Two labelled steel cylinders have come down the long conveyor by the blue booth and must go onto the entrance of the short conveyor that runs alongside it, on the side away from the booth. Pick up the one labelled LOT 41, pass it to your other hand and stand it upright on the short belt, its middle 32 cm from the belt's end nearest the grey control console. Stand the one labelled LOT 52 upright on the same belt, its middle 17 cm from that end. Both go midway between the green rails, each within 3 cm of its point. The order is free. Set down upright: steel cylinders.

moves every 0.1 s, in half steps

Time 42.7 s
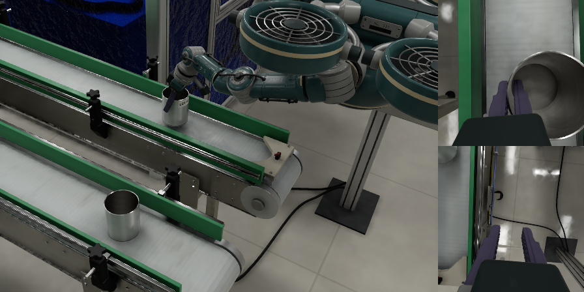C540 R534700599488599507548500588029e586650625 L470730566466593515542501591007e524671514

L498406502
L498432500
L498462500
L498482502
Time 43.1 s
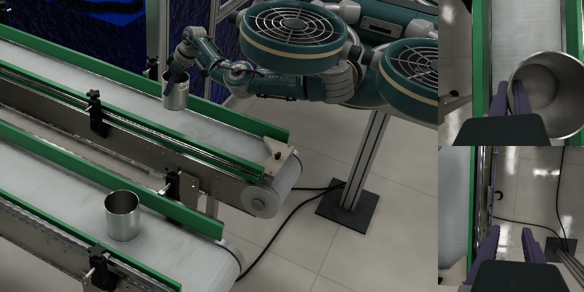C540 R534700599488599507548500588029e586650625 L469716566466593515542501591007e522666513

L500494502502500500500e495494493
hold
hold
hold
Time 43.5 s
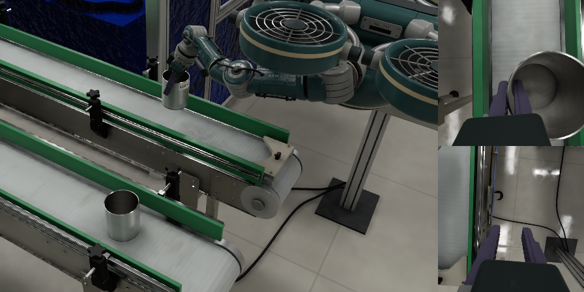C540 R534700599488599507548500588029e586651625 L469716567466593515542501591007e521666512

hold
L498496500502500498500
L496498499
hold
L498496502502500500500
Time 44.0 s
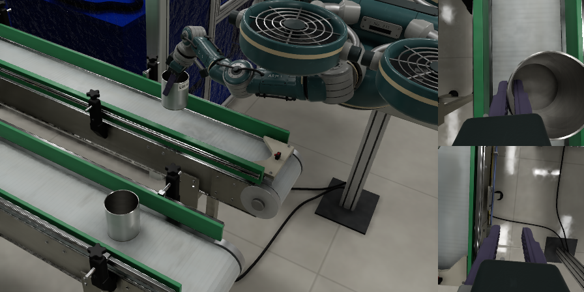C540 R534700599488599507548500588029e586651625 L469716566466593515542500591007e521666512

hold
L500496502
hold
L501494486
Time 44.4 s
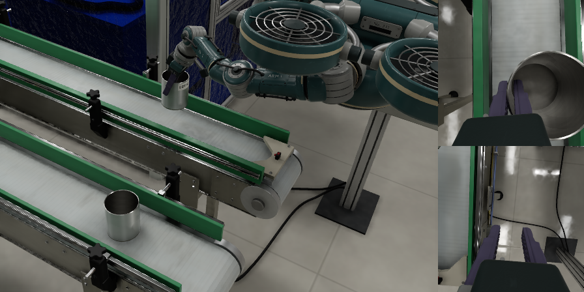C540 R534700599488599507548500588029e586651625 L469716566466593515542500591007e521666512

L502486458
L502480427
L502476407502498498500
L504476397
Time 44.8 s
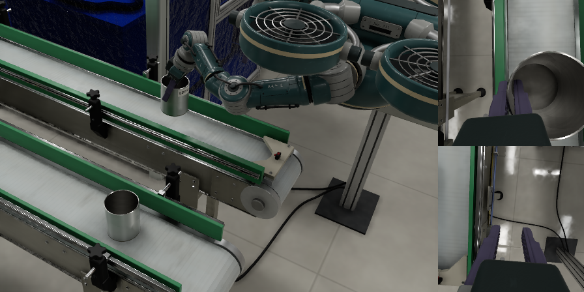C540 R534700599488599507548500588029e586651625 L470713554466593516542499591007e519669497

L504474393
L504474393500498500500
L503474391
L504476393
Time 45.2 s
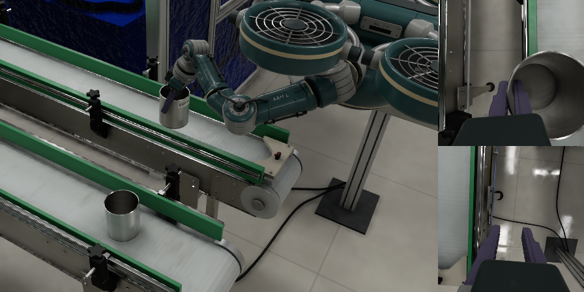C540 R534700599488599507548500588029e586651625 L471708531466593516541499591007e520669477

L504476393500498498500
L503478391e531472412
L503482389500498500500e539468414
L505484389500496500500e544462419
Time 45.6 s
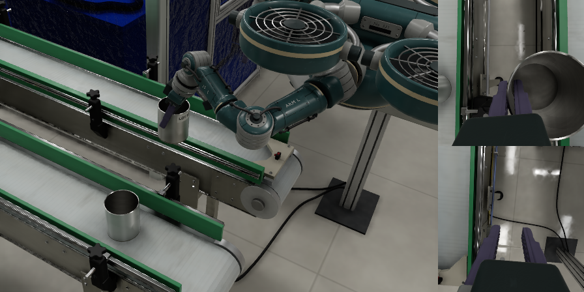C540 R534700599488599507548500588029e586650625 L472704506466593515540500592007e526664459

L505488389
L503492389
L503494389
L505496391500498500500
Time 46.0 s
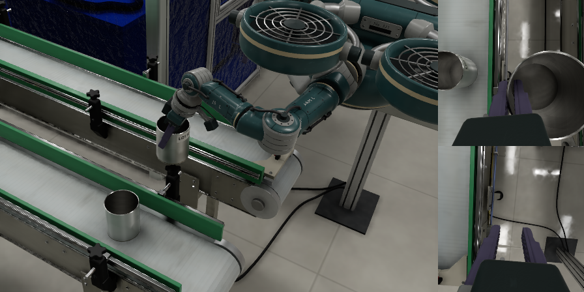C540 R534700599488599507548500588029e586651625 L473703484466593515539499592007e537654444

L505496391
L505496389
L505496389500496500500
L505496391
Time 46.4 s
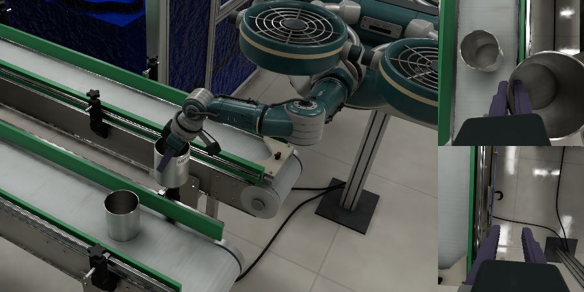C540 R534700599488599507548500588029e586651625 L474703461465593515538499593007e547643438

L505496391
L505500389
L505510391500498500500
L504532405
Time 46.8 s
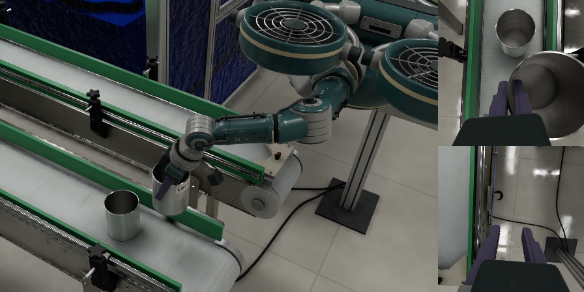C540 R534700599488599507548500588029e586651625 L475705439465592515537499593007e551641437

L505562423498498500500
L504586448498498498500
L503600474
L502600492
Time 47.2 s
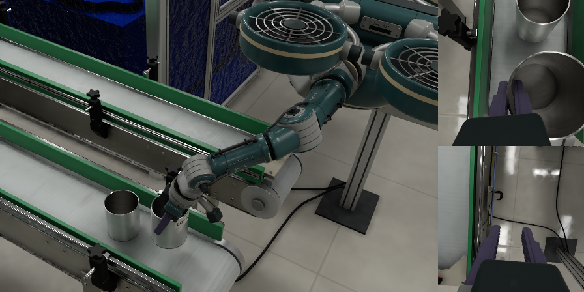C540 R534700599488599507548500588029e586651625 L475723429465593514536500593007e546648438

L502594500
L502574502
L502548502
L502524500
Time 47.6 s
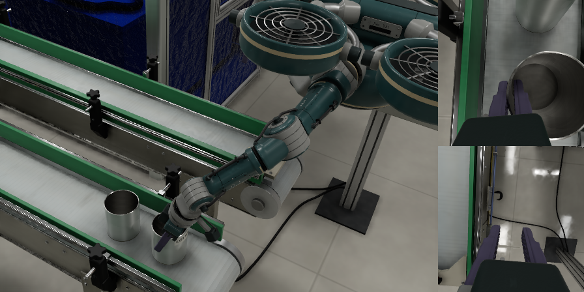C540 R534700599488599507548500588029e586650625 L475737429465593513536500593007e542656441

L502512500
L500506502
hold
L500498500502500500500
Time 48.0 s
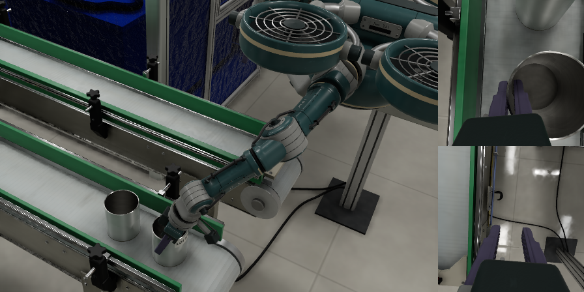C540 R534700599488599507548500588029e586650625 L475739429466593513536500593007e541658442

hold
hold
L500500502500500500511
hold
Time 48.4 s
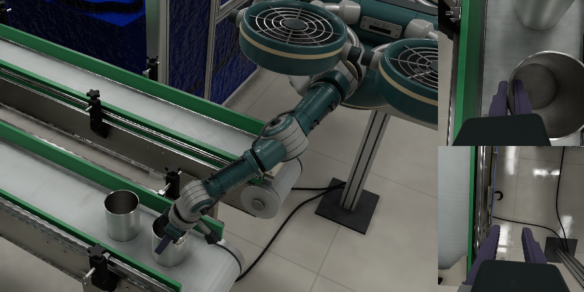C540 R534700599488599507548500588029e586650625 L476739429465593513536500593007e541658442

hold
hold
hold
hold
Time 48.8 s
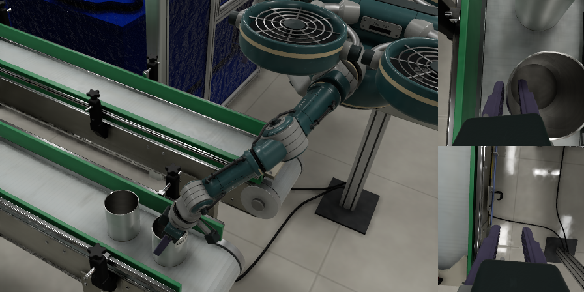C540 R534700599488599507548500588029e586651625 L475739429465593514536500593018e541658442

L500498500500500500512
L500478500
L500454500
L500430498
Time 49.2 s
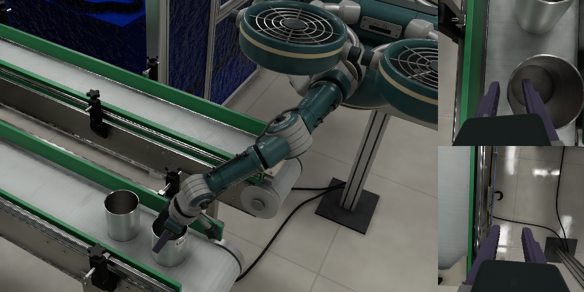C540 R534700599488599507548500588029e586651625 L476733429465593513536500593030e542655441

L500418502
L504412509500500500500
L510414520
L518420532
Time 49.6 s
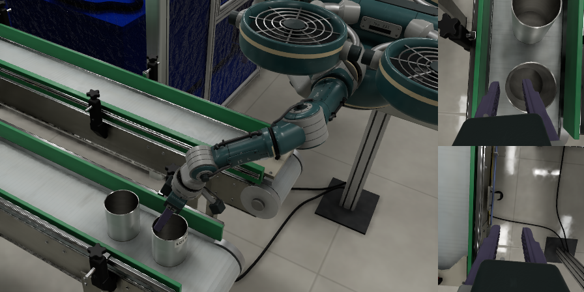C540 R534700599488599507548500588029e586651625 L477715432465593513535500594030e549645437

L523432541
L521446539e534474490
L517462530e524490492
L509478518e515500495
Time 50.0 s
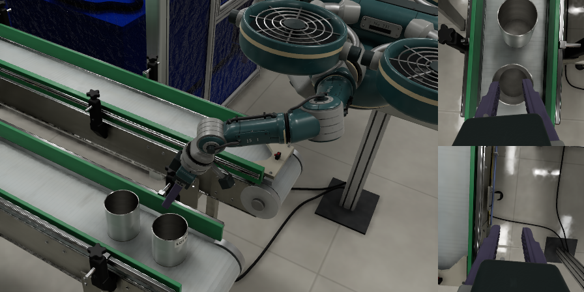C540 R534700599488599507548500588029e586650625 L481704439465593513535500594030e556638435

L503494507e504500499
hold
hold
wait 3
L502500500
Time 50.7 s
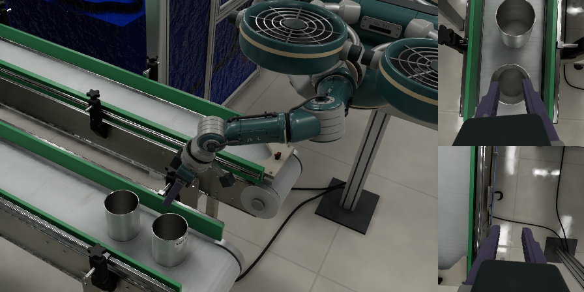C540 R534700599488599507548500588029e586650625 L481704439465593513536500593030e556638435

hold
hold
hold
hold
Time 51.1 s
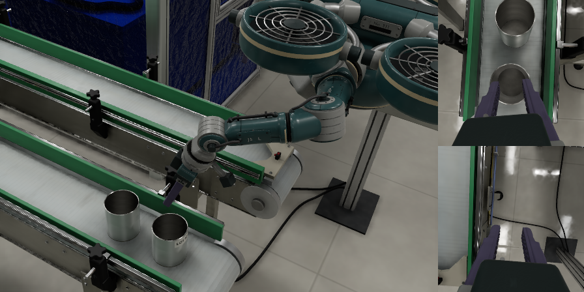C540 R534700599488599507548500588029e586650625 L481704439465593513536500593030e556638435

hold
hold
hold
hold
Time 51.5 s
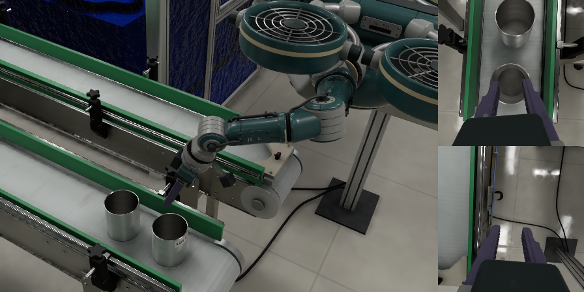C540 R534700599488599507548500588029e586650625 L481704439465593513536500593030e556638435

done
